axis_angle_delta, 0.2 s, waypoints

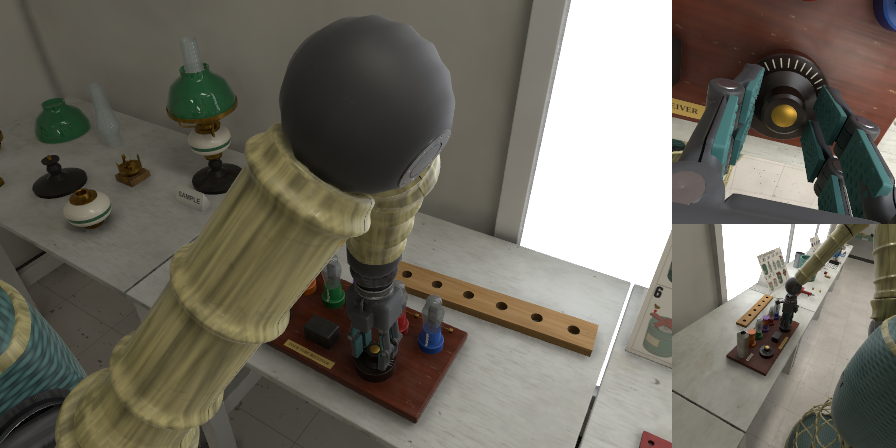R 529 -342 76, 0 0 -100, -9 -100 0, 42. Camera -33 -620 852, 67 41 -62, 48 -87 -5

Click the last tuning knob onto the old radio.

position: 0.0 -0.1 1.3; rotation: 0.92 0.39 -0.08 0.1; gripper: 8.2
